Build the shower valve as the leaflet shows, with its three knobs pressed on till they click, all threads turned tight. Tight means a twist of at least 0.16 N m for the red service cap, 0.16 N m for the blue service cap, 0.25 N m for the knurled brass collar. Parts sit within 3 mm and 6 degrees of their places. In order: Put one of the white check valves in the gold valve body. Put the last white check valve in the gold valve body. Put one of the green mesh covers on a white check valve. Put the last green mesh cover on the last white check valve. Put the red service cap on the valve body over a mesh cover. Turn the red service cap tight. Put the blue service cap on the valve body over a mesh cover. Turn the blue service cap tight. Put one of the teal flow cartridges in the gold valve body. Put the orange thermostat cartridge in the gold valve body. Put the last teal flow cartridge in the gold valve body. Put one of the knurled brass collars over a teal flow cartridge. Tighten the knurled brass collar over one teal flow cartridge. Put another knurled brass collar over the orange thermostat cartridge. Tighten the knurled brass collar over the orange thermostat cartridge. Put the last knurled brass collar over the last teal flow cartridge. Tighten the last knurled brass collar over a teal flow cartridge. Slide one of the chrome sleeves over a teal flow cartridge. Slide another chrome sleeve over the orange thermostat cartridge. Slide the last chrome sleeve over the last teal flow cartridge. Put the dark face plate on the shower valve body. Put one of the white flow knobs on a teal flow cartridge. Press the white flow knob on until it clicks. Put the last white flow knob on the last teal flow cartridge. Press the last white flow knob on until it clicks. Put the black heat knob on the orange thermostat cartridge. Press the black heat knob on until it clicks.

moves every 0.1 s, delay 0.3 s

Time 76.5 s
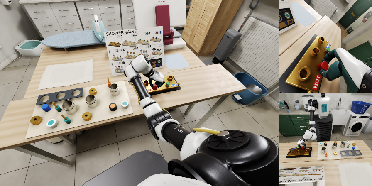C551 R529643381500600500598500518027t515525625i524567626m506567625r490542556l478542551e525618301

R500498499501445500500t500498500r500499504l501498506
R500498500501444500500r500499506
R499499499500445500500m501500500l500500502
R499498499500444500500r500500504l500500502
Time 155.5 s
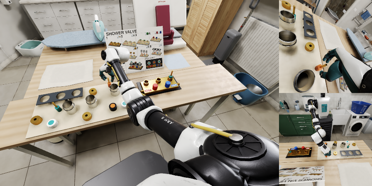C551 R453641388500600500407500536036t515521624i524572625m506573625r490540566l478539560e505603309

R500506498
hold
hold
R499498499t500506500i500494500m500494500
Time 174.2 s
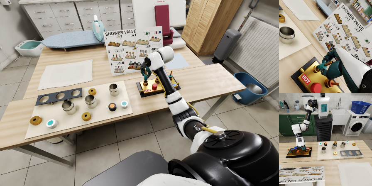C551 R513632390500600500443500582018t515531624i524563625m506563625r490543556l478542551e552617303

hold
hold
R500502499
R500506499
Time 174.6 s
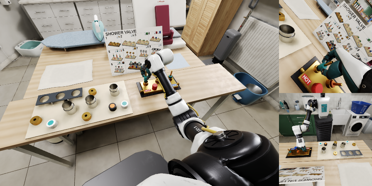C551 R513633391500600500443500582017t515531624i524563625m506563625r490543556l478542551e552617303

R500509498
R500508498
R500510499
R500512499
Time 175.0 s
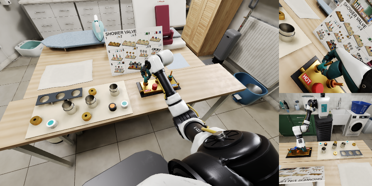C551 R514636391500600500443500582017t515531624i524563625m506563625r490543556l478542551e553618302

R500512499
R499508498
R499503499
R499500499
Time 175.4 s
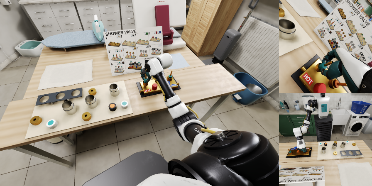C551 R514641391500600500443500582017t515531624i524563625m506563625r490543556l478542551e552619300

hold
hold
R499498498t501505499i499497499m500497499
Rt500501500i500501500m500500501
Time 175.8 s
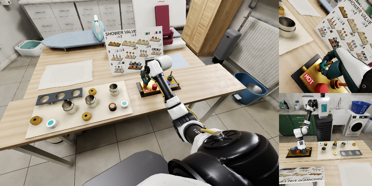C551 R514642391500600500443500582017t515531624i524563625m506563625r490543556l478542551e552619300

Rt500498500i500502500m500502500
R499497498t500496500i500504500m500505500
R499492498t500493500i500507500m500508500r500499502l500499501
R498483499t500498500i500502500m500503500l500500503
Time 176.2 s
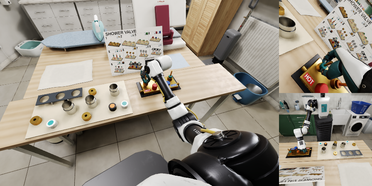C551 R514642391500600500443500582020t515529624i524564625m506564625r490543556l478542551e552620300

R494469498500498500500t500488500i500511500m500511500r500498506l500500503
R487460496500496500500t500486500i500513500m500513500r500499504l500499503
R473460493500492500500l500499503
R458468491500488500500r500500502l501497504
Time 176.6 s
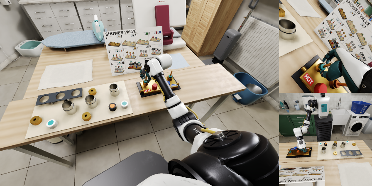C551 R513637390500600500443500582032t515524624i524570625m506571625r490542559l478542554e552618302

R449481489500485500500l501498503
R444490488500484500500r500500502l501499503
R444496488500483500500r500500502
R444498488500483500500r500500502
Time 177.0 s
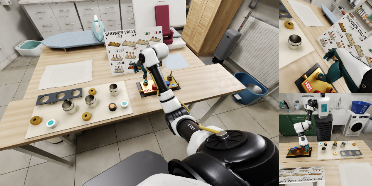C551 R499625387500600500432500573057t515511624i524582625m506582625r490541563l479539558e539616306

R444498488500483500500r500500502
R442498487500483500500
R442498487501483500500
R442498487501483500500
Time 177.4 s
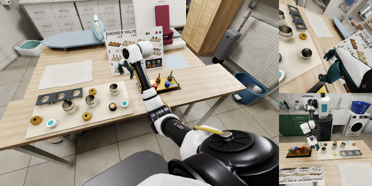C551 R478624383500600500417500556057t515510624i524582625m506583625r490541565l479539559e520614306

R443498487500484501500
R443498488500484501500
R444500488500483500500
R445504488501483500500
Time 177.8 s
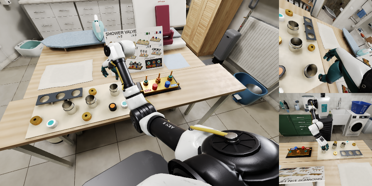C551 R456624379500600500407500536057t515510624i524582625m506583625r490541566l479539559e504607305

R450515488500485500500
R456528489500488501500
R470538493500492501500
R484541496501495501500
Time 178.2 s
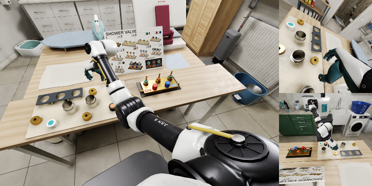C551 R435627375501600500401501515057t515511624i524582625m506583625r490541566l479539559e493597305

R495535498
R499525498
R500511499
hold
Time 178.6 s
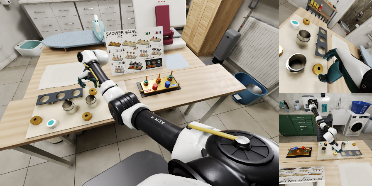C551 R427642373500600500400500506057t515511624i524582625m506583625r490541566l479539559e490594305

hold
hold
hold
R503505500
R504512500
